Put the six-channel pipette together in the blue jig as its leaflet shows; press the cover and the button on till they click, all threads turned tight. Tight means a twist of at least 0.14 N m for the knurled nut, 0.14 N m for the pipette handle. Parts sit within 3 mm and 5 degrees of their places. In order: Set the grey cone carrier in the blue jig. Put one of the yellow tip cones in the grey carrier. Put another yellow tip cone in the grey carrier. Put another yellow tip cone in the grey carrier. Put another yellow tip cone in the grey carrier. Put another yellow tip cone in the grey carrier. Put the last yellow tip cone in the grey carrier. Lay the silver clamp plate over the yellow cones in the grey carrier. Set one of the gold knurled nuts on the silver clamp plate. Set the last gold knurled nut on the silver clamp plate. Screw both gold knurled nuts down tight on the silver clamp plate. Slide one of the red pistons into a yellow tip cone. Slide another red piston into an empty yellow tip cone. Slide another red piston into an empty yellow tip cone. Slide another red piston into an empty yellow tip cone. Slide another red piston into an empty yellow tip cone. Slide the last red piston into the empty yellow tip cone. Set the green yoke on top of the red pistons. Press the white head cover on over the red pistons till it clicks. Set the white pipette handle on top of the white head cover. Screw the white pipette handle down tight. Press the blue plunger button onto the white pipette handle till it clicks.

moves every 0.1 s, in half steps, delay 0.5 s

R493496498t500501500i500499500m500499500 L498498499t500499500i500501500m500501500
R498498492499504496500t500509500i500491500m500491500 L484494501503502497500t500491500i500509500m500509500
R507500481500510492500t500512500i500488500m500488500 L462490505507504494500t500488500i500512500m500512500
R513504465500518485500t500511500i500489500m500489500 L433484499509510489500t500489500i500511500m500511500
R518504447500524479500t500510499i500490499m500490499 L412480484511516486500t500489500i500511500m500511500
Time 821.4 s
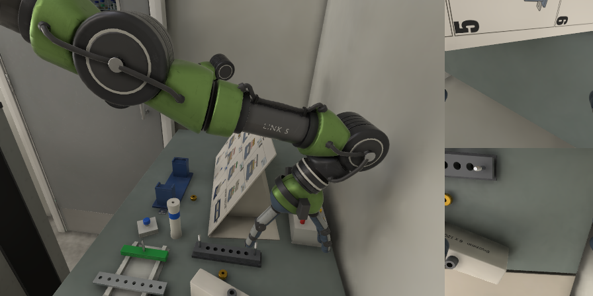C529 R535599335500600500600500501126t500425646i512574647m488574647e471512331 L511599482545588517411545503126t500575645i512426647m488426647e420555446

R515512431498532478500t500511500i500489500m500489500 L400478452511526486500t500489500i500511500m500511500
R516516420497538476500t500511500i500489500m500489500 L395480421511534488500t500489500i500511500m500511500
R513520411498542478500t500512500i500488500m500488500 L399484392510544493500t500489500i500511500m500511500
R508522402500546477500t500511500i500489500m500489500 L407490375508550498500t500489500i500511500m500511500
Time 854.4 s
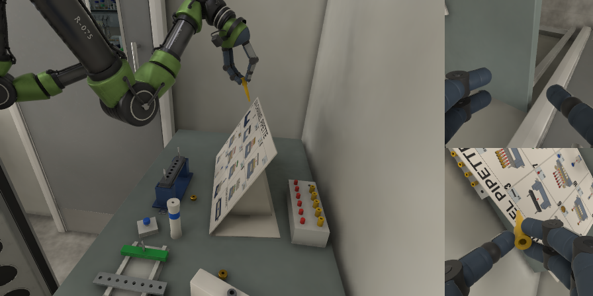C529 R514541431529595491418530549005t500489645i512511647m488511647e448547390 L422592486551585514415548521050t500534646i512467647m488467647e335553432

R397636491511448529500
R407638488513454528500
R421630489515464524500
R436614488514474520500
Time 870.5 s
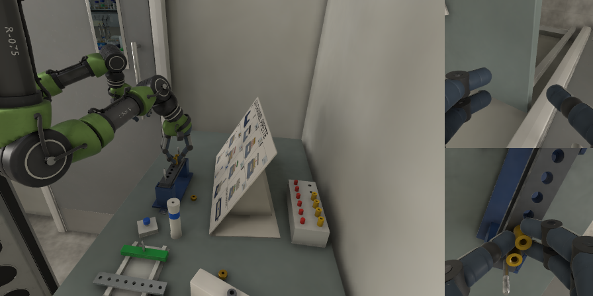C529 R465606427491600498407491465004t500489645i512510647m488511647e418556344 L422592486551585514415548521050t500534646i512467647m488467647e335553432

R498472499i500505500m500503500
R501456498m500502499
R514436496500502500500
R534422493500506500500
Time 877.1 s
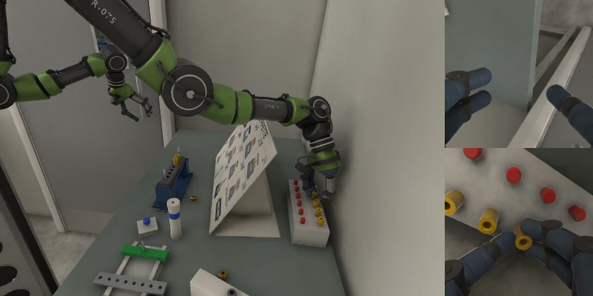C529 R570613391503600506455496589004t500489645i512510647m488512647e482534376 L422592485551585514415548521050t500534646i512467647m488467647e335553432

R467342539502494494500
R452340551503490491500
R439342559504484489500
R425346562503478486500
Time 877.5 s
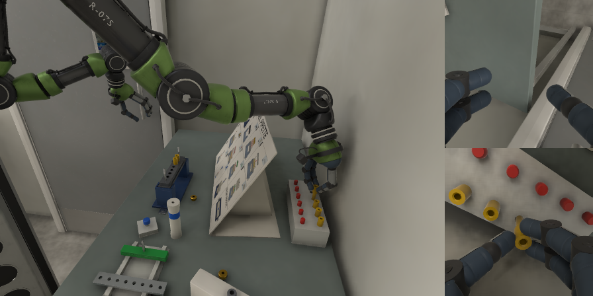C529 R570605391504600506455496589004t500489645i512510647m488512647e479536375 L423592485551585514415548521050t500534646i512467647m488467647e335553432

R410354562499470485500
R395364558496460482500
R380382551491452482500
R369406541487446483500
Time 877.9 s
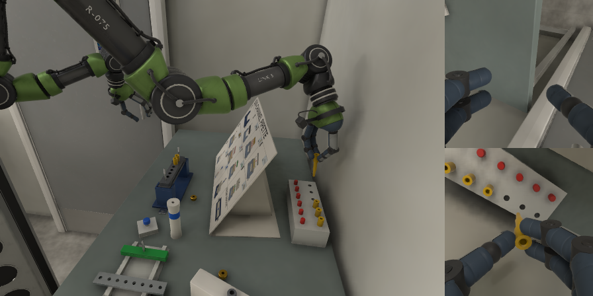C529 R566580396507600507452497588004t500489645i512510647m488512647e475538376 L423592485551585514415548521050t500534646i512467647m488467647e335553432

R358438528481438487500
R348470516477432492500
R339504506475426498500
R335534499475424504500
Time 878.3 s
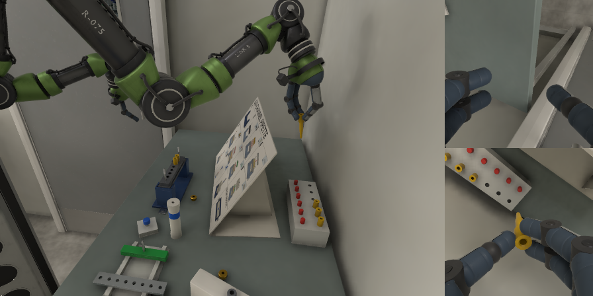C529 R553556407514599509439502580004t500489645i512510647m488512647e468542380 L422592485551585514415548521050t500534646i512467647m488467647e335553432

R336558497477426511500
R341576501481428517500
R345590507486432521500
R351600513492436523500
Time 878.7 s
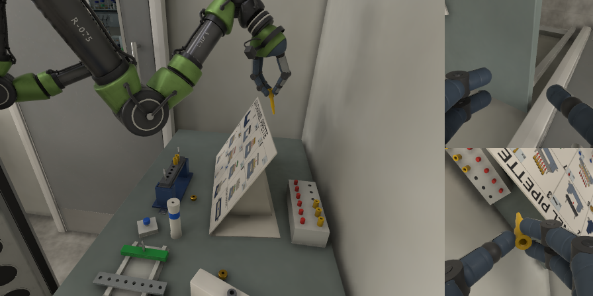C529 R531543412520598506418514555004t500489645i512510647m488512647e454548379 L422592486551585514415548521050t500534646i512467647m488467647e335553432

R357610521496442524500
R365616528500450523500
R377620535505458521500
R393624538506468519500
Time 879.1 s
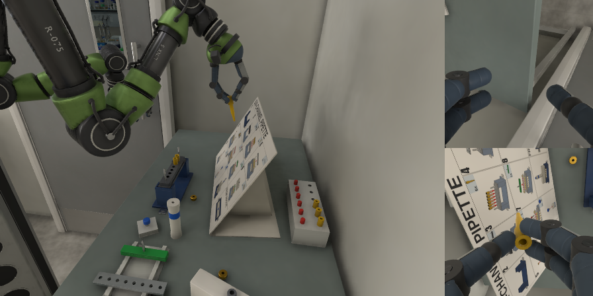C529 R504550412515599501402515514004t500489645i512510647m488512647e434555368 L422592485551585514415548521050t500534646i512467647m488467647e335553432

R418616534507478515500
R447602524
R472574513
R488542504
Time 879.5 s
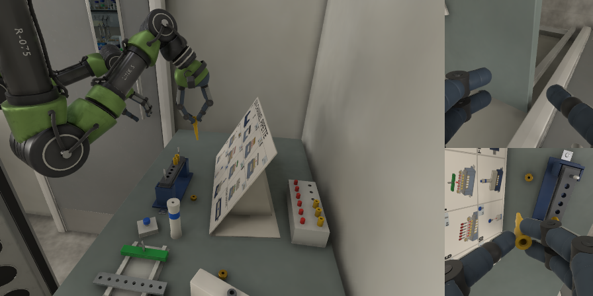C529 R481567416503600500402503480004t500489645i512510647m488512647e420556351 L422592486551585514415548521050t500534646i512467647m488467647e335553432

hold
hold
hold
hold
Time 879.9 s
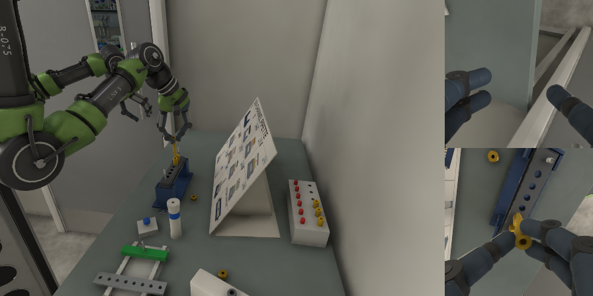C529 R466586421494600502406496466004t500489645i512510647m488512647e415555340 L422592485551585514415548521050t500534646i512467647m488467647e335553432

hold
R500500500
hold
hold
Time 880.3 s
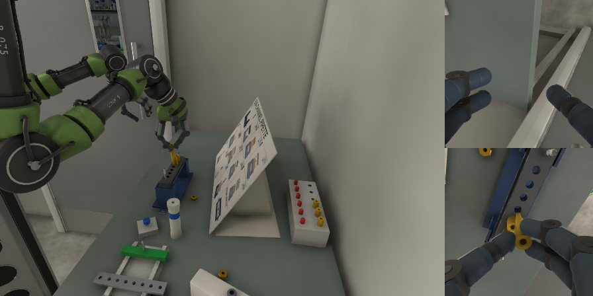C529 R464592422494600503406495465004t500489645i512510647m488512647e415555339 L422592485551585514415548521050t500534646i512467647m488467647e335553432

R501504498496500501500
R503508499491500501500
R502514501491500501500
R500516500
R498520499
R499524497
R499530497
R499536497
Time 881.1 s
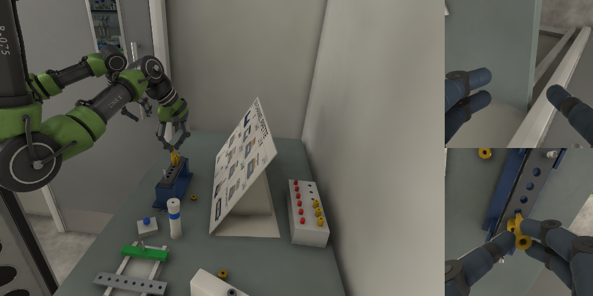C529 R465593422493600500406494466004t500489645i512510647m488512647e415555339 L422592485551585514415548521050t500534646i512467647m488467647e335553432

R498538499
R498540499
R498538499
R498536499
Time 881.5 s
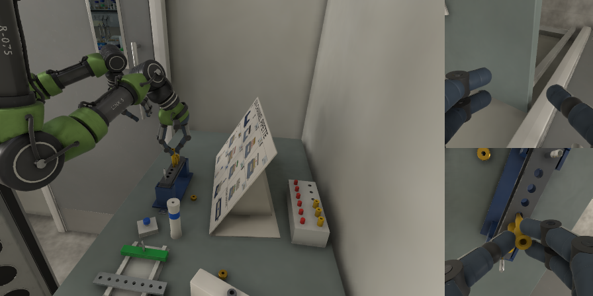C529 R465596422493600499406493466004t500489645i512510647m488512647e416555340 L422592486551585514415548521050t500534646i512467647m488467647e335553432

hold
R499512497
hold
hold
